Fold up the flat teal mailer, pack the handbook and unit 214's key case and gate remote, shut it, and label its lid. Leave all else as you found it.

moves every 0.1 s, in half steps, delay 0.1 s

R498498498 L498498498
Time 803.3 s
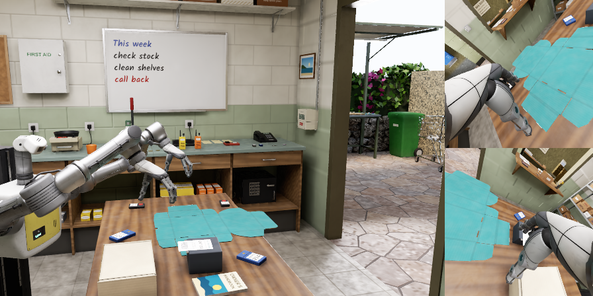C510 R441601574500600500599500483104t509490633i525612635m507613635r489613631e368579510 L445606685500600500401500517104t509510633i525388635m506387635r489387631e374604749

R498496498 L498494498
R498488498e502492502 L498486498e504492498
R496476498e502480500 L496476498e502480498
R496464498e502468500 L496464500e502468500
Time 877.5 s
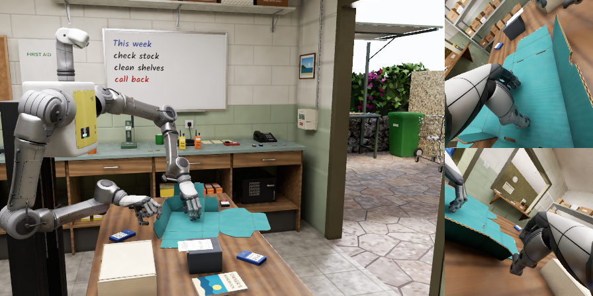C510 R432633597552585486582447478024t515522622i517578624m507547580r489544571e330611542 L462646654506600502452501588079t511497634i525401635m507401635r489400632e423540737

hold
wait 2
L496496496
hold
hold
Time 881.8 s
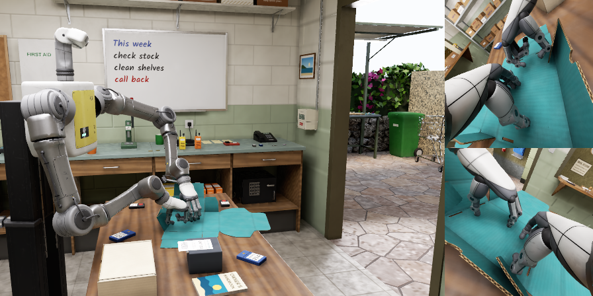C510 R454647628499597524598495521023t515524622i517578624m507547580r489544571e377610539 L462647653506600502452502588080t511497634i525402635m507401635r489400632e422542737

hold
Rt500499500
R502502498
R504502498
hold
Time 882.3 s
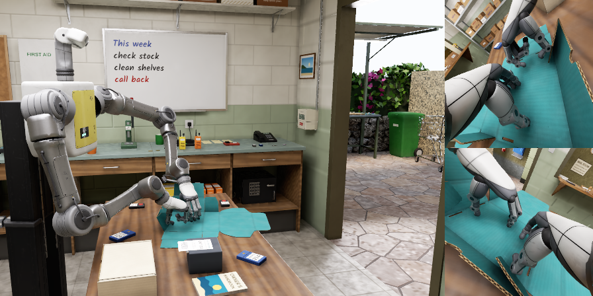C510 R454647628499597524598495521024t515523623i517578624m507547580r489544571e377610540 L462647653506600502452501588080t511497634i525402635m507401635r489400632e422542737

Rt500499499
Li501492499
R500498496
R500478484500488498500e518490466
R502452468502472496500e537478432 Lt502490501
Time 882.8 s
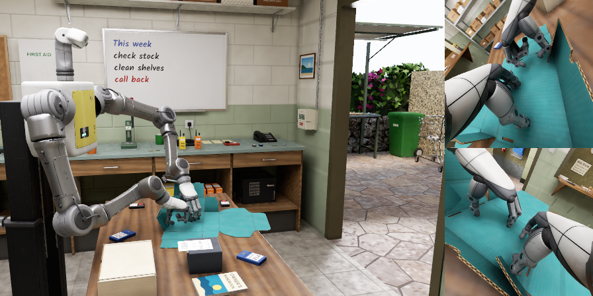C510 R454646627499597524597495522024t515523622i517578624m507547580r489544571e378610539 L462647653506600502452501588080t511497634i525401635m507401635r489400632e422542736

R502434458502464494500t500499500e547466412
R500430456502462494500
R496432458502462494500t500500501
R494436458502462496500
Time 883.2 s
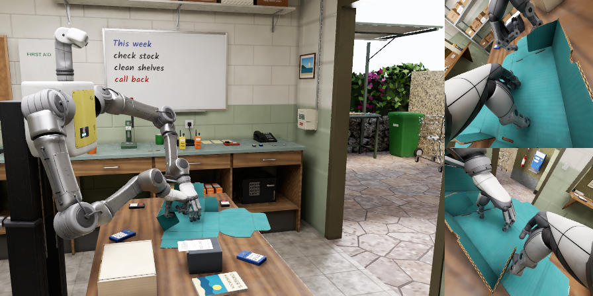C510 R454633619498597524589491546025t515522622i517578624m507547580r489544571e386604524 L462647653506600502452501588079t511497634i525401635m507401635r489400632e422542736

R503450452502462496500t500501500
R517466444502460496500
R529482436502460496500
R537494432502462496500
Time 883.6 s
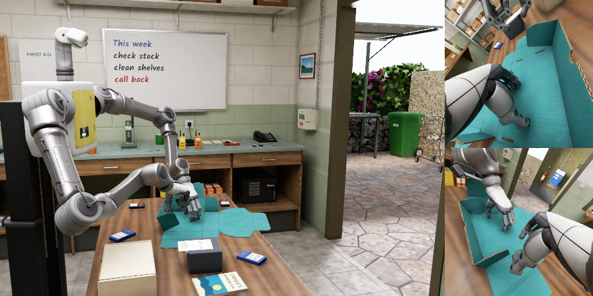C510 R455624609495597524572487568024t515523622i517578624m507547580r489544571e396592506 L462647653506600502452501588079t511497634i525401635m507401635r489400632e422542736

R537504430502462496500
R531510430502462496500 Li502493500
R523522428502462496500
R515532430502462496500
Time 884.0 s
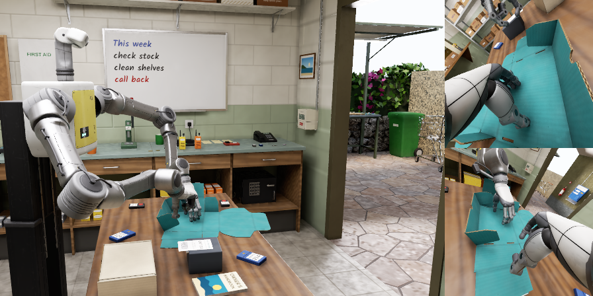C510 R461626595492597523550484585024t515523622i517578624m507547580r489544571e406573490 L462647653506600502452501588079t511497634i525402636m507401635r489400632e422542737

R511540430502462494500 Lt502489501
R509544436502464494500 Li502492499
R505564452502474496500
R502584474500486500500
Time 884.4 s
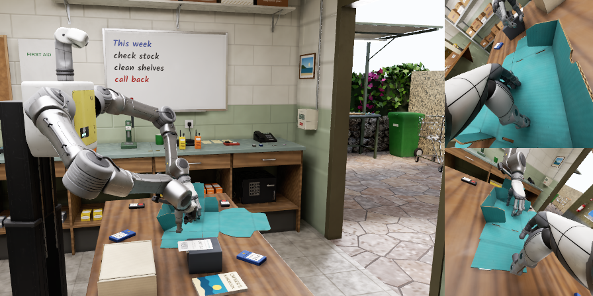C510 R463634582491597522526481595024t515523622i517578624m507547580r489544571e413556484 L462647653506600502452502588079t511497634i525402636m507401635r489400632e422542737

R500574490
R502544498500498500500
R502528498
R500524498
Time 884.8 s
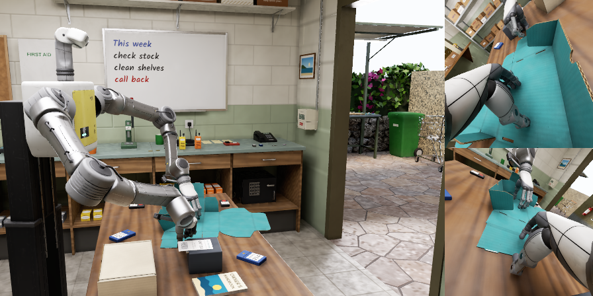C510 R463647580490597522522481596024t515523622i517578624m507547580r489544571e413563488 L462647653506600502452502588079t511497634i525402636m507401635r489400632e422542737

R502516504 Lt502489500i501492498
R502506510
R502502512
R500502512 Li501492499
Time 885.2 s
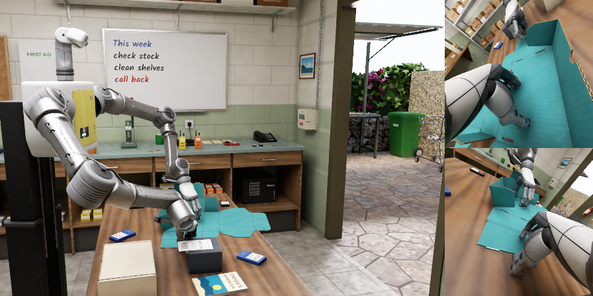C510 R463650581490597522522481596024t515523622i517578624m507547580r489544571e413565490 L462647653506600502452501588081t511498633i525398634m507402635r489400632e422542736

R500502510t500500501 L496526500i500499500
L496528500t502487501i500501501
Li500502501m500499502
Lt502486501i500503501
